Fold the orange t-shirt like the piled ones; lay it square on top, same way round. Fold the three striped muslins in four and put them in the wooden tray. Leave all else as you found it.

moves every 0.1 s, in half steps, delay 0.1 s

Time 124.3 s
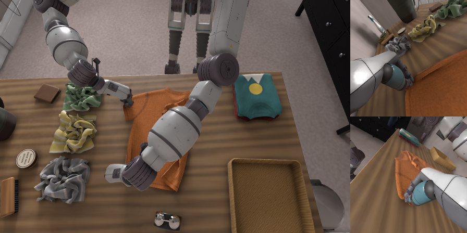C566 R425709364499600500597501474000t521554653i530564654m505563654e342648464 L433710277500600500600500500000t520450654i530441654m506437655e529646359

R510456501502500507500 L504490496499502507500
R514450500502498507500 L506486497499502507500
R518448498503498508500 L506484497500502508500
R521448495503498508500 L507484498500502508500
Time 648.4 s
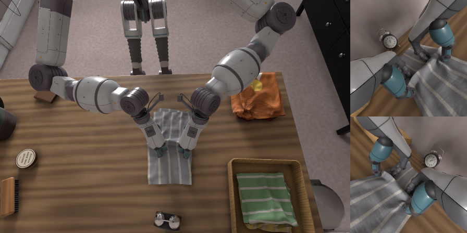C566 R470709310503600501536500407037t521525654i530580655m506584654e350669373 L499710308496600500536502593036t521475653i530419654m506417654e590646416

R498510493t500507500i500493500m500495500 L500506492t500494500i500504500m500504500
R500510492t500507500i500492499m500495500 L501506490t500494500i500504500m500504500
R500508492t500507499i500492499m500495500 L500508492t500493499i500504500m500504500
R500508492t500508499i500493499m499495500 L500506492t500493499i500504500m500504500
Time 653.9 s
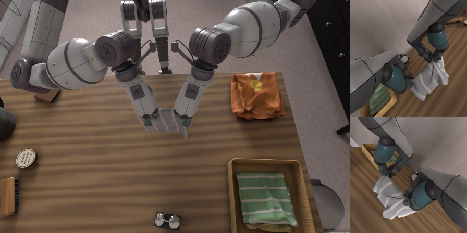C566 R470653320503600500536499407000t523542654i530562655m504560653e354646359 L498653319497600501536500593000t521454653i531437655m506439653e596625414

hold
hold
hold
hold
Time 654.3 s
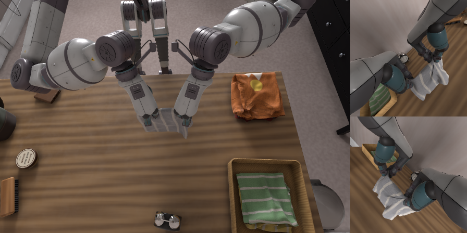C566 R470653320503600501536500407000t523542654i530562655m504560653e354646359 L498653319497600501536500593000t521454653i531437655m506439653e596625414

hold
hold
hold
hold
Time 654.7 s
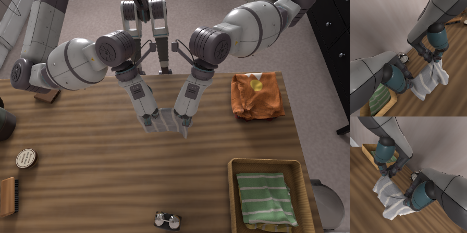C566 R470653320503600501536500407000t523542654i530562655m504560653e354646359 L498653319497600501536500593000t521454653i531437655m506439653e596625414

hold
hold
hold
hold
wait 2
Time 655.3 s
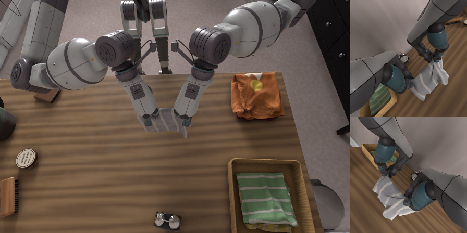C566 R470653320503600501536500407000t523542654i530562655m504560653e354646359 L498653319497600501536500593000t521454653i531437655m506439653e596625414

B500502500
B501504500
B501508500
B502512500
L501500499 B502516500
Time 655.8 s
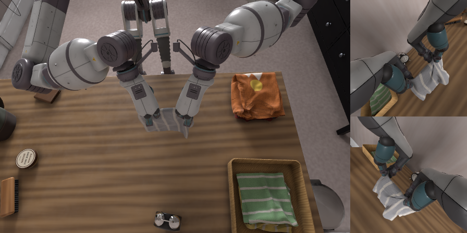C566 R471653320503600501536499407000t523542654i530562655m504560653e355646358 L499653319497600501536500593000t521454653i531437655m506439653e598625414

B502520500
B503523500
B503526500
B504528500
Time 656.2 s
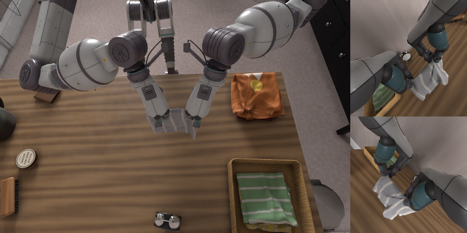C566 R480653319503600501536499407000t523542654i530562655m504560653e363646358 L508652318497600501536500593000t521454653i531437655m506439653e605625413

B504531499
B505534499
B505536500
B505538500
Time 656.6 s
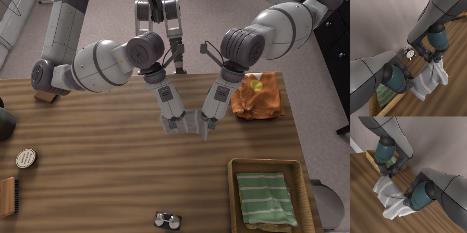C566 R492653317503600501536500407000t523542654i530562655m504560653e375646356 L520652316497600501536500593000t521454653i531437655m506439653e617625411

B505539500
B505541499
B505542500
B505543500
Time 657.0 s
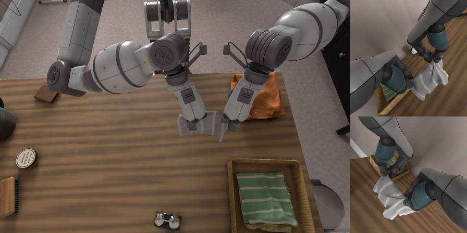C566 R506653315503600501536500407000t523542654i530562655m504560653e390646354 L534653314497600501536500593000t521454653i531437655m506439653e633625409

B505543500
B506542500
B506542500
B506541500
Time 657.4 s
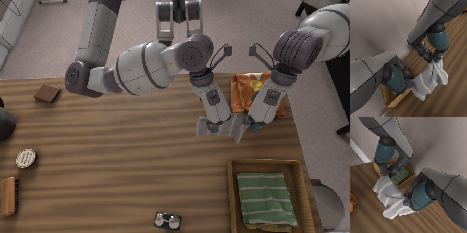C566 R523653314503600501536500407000t523542654i530562655m504560653e407646353 L551653313497600501536500593000t521454653i531437655m506439653e650625407

B505541499
B505539499
B505538500
B505535500
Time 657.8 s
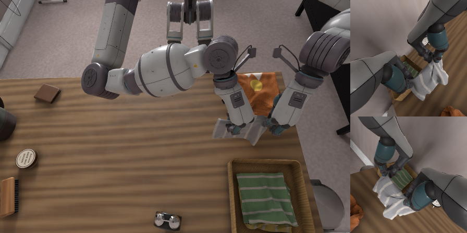C566 R541653311503600501536500407000t523542654i530562655m504560653e423646351 L569653310497600501536500593000t521454653i531437655m506439653e666625405

B504533500
B504531499
B503528500
B503525500
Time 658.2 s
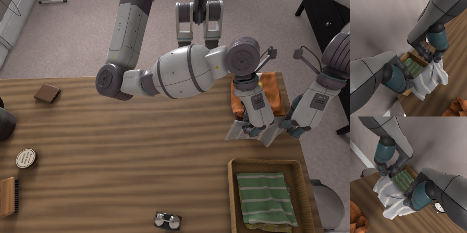C566 R554653310503600501536500407000t523542654i530562655m504560653e437646349 L582653309497600501536500593000t521454653i531437655m506439653e680625403

B503522500
B503519500
B502515500
B501511500
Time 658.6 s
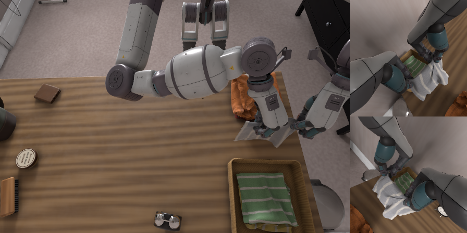C566 R563653309503600501536500407000t523542654i530562655m504560653e446646348 L591653308497600501536500593000t521454653i531437655m506439653e689625402

B501507500
B500504500
hold
hold
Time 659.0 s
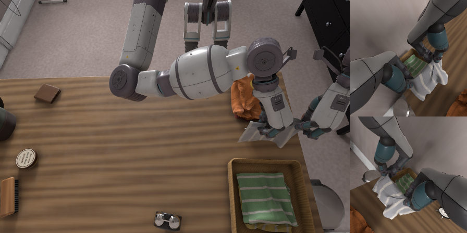C566 R565653308503600501536500407000t523542654i530562655m504560653e449646348 L593653307497600501536500593000t521454653i531437655m506439653e692625402

hold
hold
hold
hold
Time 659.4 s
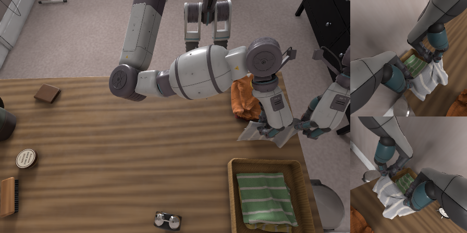C566 R565653308503600501536500407000t523542654i530562655m504560653e449646348 L593653307497600501536500593000t521454653i531437655m506439653e692625402

hold
hold
hold
hold
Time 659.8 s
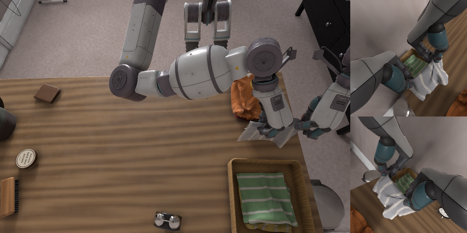C566 R565653308503600501536500407000t523542654i530562655m504560653e449646348 L593653307497600501536500593000t521454653i531437655m506439653e692625402

R499508499 L497508500
R496516499 L496518499
R491530497 L493530499
R490536496 L490536496
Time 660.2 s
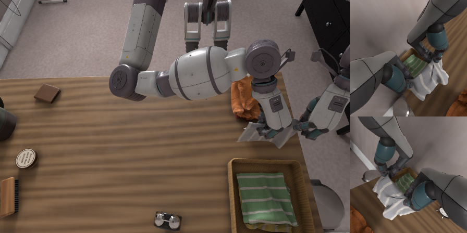C566 R565655308503600501536500407000t523542654i530562655m504560653e449647348 L593655307497600501536500593000t521454653i531437655m506439653e692626402

R488542486501500499500 L489542489
R490538476 L488540480
R492528462503500500500 L491530466503498500500
R498516453504498501500 L497520455504498499500
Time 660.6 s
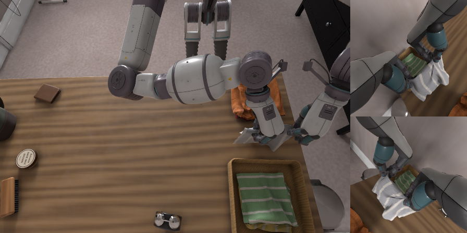C566 R563662306503600501536500407000t523542654i530562655m504560653e446651351 L591662305497600501536500593000t521454653i531437655m506439653e690629401

R499506446504500501500 L499508446506500497500
R499504446504500501500e511482489 L501504445
R499500446504500501500 L499500446504500499500
R499500446504500501500 L501500448
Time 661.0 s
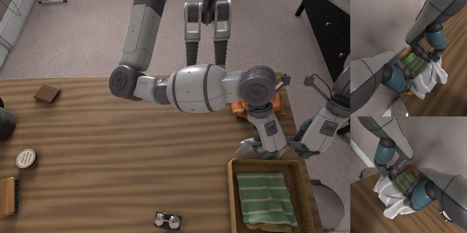C566 R562664295502600505536504407000t523542654i530562655m504560653e448650350 L590664294498600505536496593000t521454653i531437655m506439653e685632393

R501502448504500501500 L501502448504500499500e474500461
R501504448504500501500 L499504446503500497500e473498459
R501508448504500501500 L501506445504500496500e471498461
R499508446 L499508446504500499500
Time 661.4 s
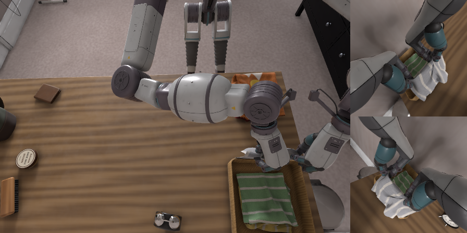C566 R563665285500600509536508407000t523542654i530562655m504560653e451647347 L590665284499600509536492593000t521454653i531437655m506439653e680633385

R501508448503500503500 L501506448504500499500
R501510448504500501500 L501510448504500499500
R502510446504500501500 L501510448504500496500
R499512446504500501500 L501510448504500496500
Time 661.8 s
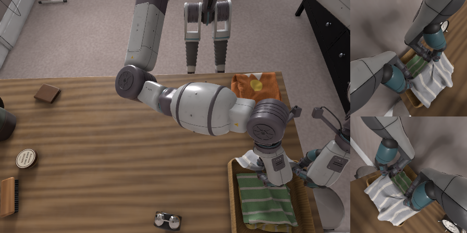C566 R563667275499599512536511407000t523542654i530562655m504560653e456644345 L590667275500599512536489593000t521454653i531437655m506439653e673633378

R501512448504500501500 L499512449503500497500
R499514449504502501500e527482487 L499516449504500499500
R501518450503502503500 L501518450504500499500
R501522453504500504500 L501522450506500497500
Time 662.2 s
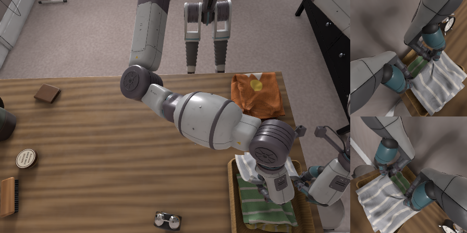C566 R563670264498599516535516408000t523542654i530561655m504560653e461642343 L590670263502599516536484592000t521453653i531437655m506439653e666634371

R499528455506500503500 L501526453506500497500e464496468
R501526453504500501500 L501528453506498497500
R499528455504500501500 L502526455504498496500
R501528456504500501500 L498530456504500496500
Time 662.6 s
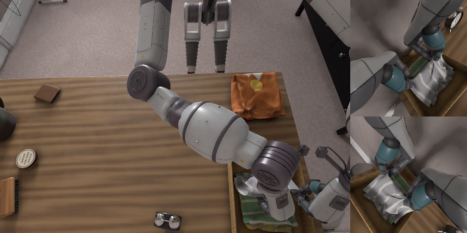C566 R563675255496598520535520409000t523542654i530562655m504560653e468639341 L590675254503598521535479591000t521453653i531437655m506439653e658633364

R499534458504500501500 L501532459503500497500
R501536462503500503500 L499534460504500499500
R501540465503500503500 L502538463
R501538467 L501540467501500499500
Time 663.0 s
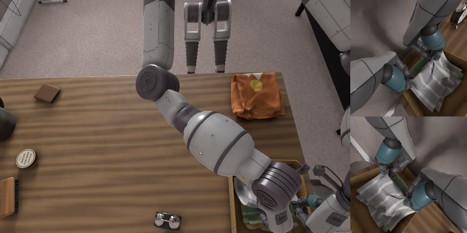C566 R563682247495597524535524410000t523542654i530561655m504560653e476638340 L590681246505597525535475591000t521453653i531437655m506439653e650634358

R500540472 L502540472
R500536477500500500500 L500536477
R500528483 L500528483
R498520487 L500520489
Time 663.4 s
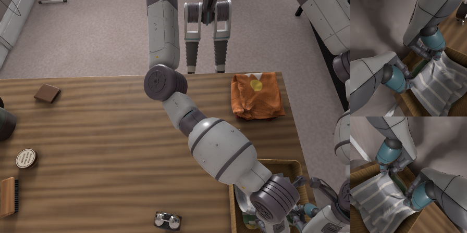C566 R563689241494597525535526410000t523542654i530562655m504560653e483637340 L590689241505597525534474590000t521453653i531437655m506439653e643635355

R500510494499500501500 L501510493501500499500
hold
hold
L500500500
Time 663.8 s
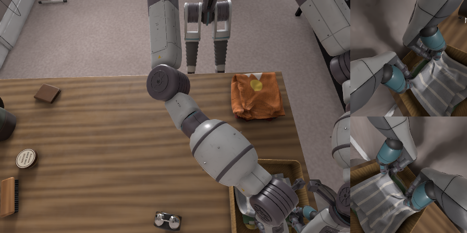C566 R563691240494597525535525410000t523542654i530562655m504560653e485637340 L590691239506596526534474590000t521453653i531437655m506439653e641636353

hold
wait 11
R500502500t503538484i498477489m503492495 L500502500t505467486i497524489m500508496
R500504500t501522492i499494497m501503499 L500504500t503483493i498509495m500497499
R500508500t499500498i500513500m500518501 L500508500t501505499i499488500m500485501
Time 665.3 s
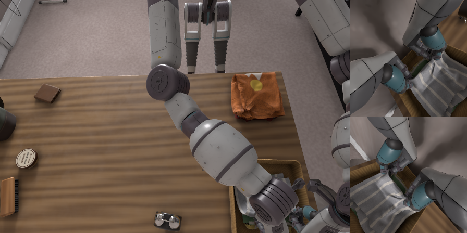C566 R563691240494597525535525410000t523542654i530562655m505560653e485638340 L590691239506596526534474590000t521453653i531436655m506439653e641636353

R500508500500502500500t499488500i500522501m500524502 L500508503497500500500t501517501i499480501m500478502
R500508500t499483501i500522500m501521501 L500508503t501521502i499478500m500480502
R500506500t499487501i500514499m501510500 L501506501t500514501i500487499
Rt500496500i500505499 L500504500t500504500i500496499m500496500
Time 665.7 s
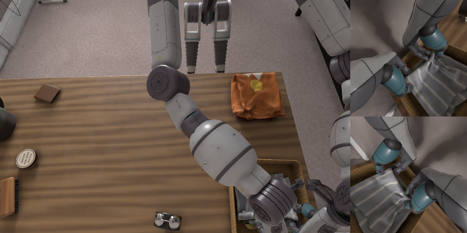C566 R563693240494597525534525409029t522533653i530582655m506584655e485638340 L590693240506597525534475591029t521467653i530418656m506417654e641637354

Ri500501500
Ri500499500m500499500
Ri500499500
hold
hold
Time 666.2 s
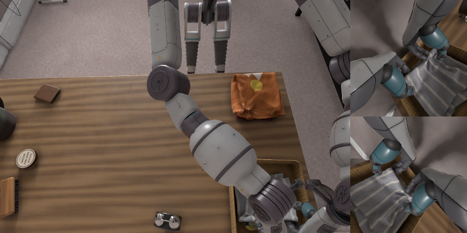C566 R563693240494597525534525409036t521529653i530586654m506586654e485638340 L590693240506597525534475591037t521471653i530413655m506414655e641637354

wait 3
R499490501 L501490499e504488499
R497478500499500499500 L501478499499498501500
R497460497496500496500e480486495 L501460496497498503500
R499452499496502496500e477484495 L500452500496498504500
R499440504494502494500e469484495 L500442503496498504500
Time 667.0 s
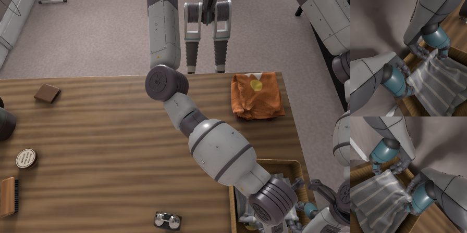C566 R562690240495597524534524409036t522529653i530586654m506586654e483637340 L591690239505597524534476591037t521471653i530413655m506414655e643635354

R496440513494502494500 L502440510496498504500
R490440524493500496500 L503440523494498503500
R491446538493500496500 L502446535493500504500
R488452547494500497500 L503454545493500504500
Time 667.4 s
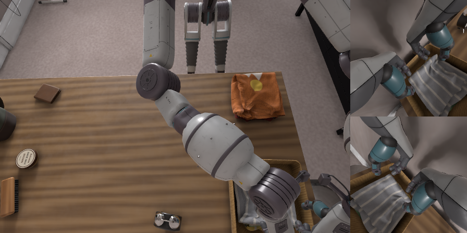C566 R562678242499598519534518408036t522529653i530586654m506586654e476635339 L591678241502598520533480592037t521471653i530414655m506414654e648632356

R488452550494500497500 L504454548493500504500
R491454550494500497500 L502456549494500503500
R489458551494500497500 L502456549494500503500
R487466554494500497500 L501464554494500503500e547492535
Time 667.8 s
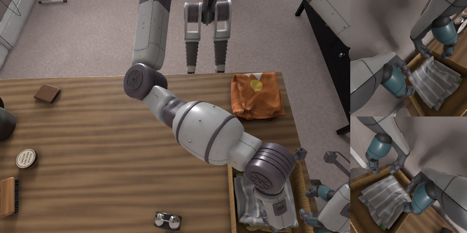C566 R559668251501599513534512407036t522529653i530586654m506586654e464638341 L591668250500599514533486593037t521471653i530414655m506414654e658632363

R482472558494500497500e448508513 L502470558494500503500
R483478561496500499500e449508515 L501478562496498504500
R481480563497502500500e452508515 L501480562497498503500
R480488564499502499500e456514516 L501486565497498503500
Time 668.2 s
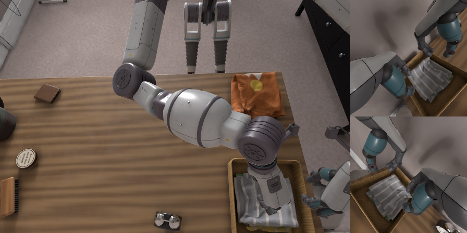C566 R556661262503600508534507406036t522529653i530586654m506586654e454640344 L592662261498600510533492594037t521471653i530414655m506414654e667631371

R480488564499502499500 L501486562496500501500
R480486564497502497500 L500486564496500501500
R483486564 L500486564497498503500
R481486563497500500500 L501484565497498503500
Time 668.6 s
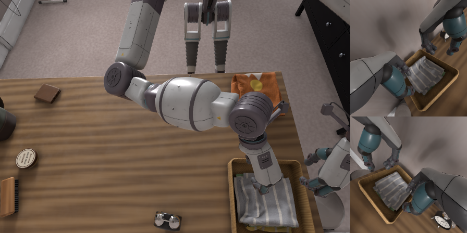C566 R552659275504600505532504405036t522529653i530586654m506586654e445643348 L592659274497600506532495595037t521471653i530414655m506414654e675631379

R480484561497500500500 L501486565497498503500
R482486558497502500500 L501486559
R484490551499502499500e469502515 L501488554499498501500
R488492541499500499500 L499490541
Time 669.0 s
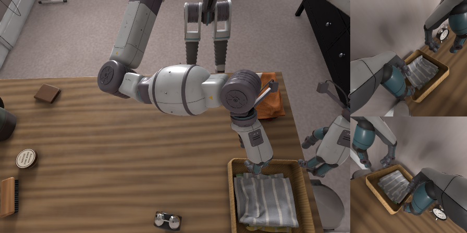C566 R549656287505600502532501405036t522529653i530586654m506586654e438645351 L592656286495600503531498595037t521471653i530414655m506414654e682630388

R489494528 L499494530499500501500
R496498516500500500500 L500498514
L501500504500500500500
hold
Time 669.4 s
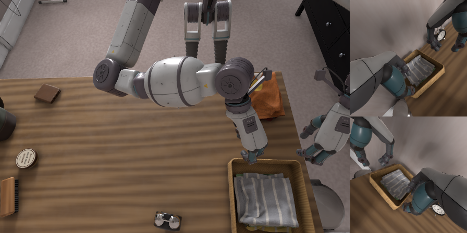C566 R547654294506600501532499405036t522529653i530586654m506586654e434645353 L592654293495600502530500595037t521471653i530414655m506414654e686629392

hold
hold
hold
hold
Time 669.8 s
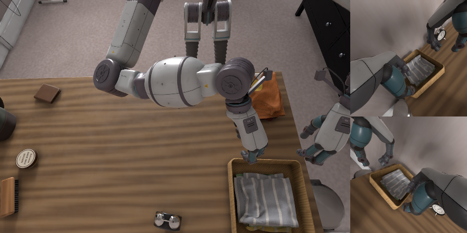C566 R547655294506600501531499405036t522529653i530586654m506586654e434645353 L592654293495600502530500595037t521471653i530414655m506414654e685629392

hold
hold
hold
hold
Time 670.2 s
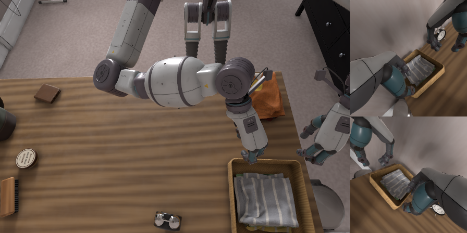C566 R547655294505600501531499405036t522529653i530586654m506586654e434645353 L592654293495600502530500595037t521471653i530414655m506414654e685629392

hold
hold
hold
hold
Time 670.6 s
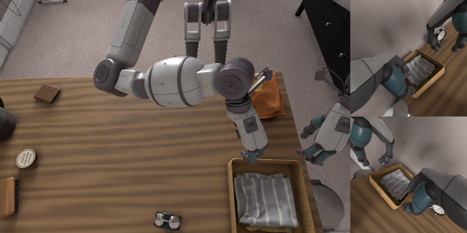C566 R547655294505600501531499405036t522529653i530586654m506586654e434645353 L592654293495600502530500595037t521471653i530414655m506414654e685629392

done
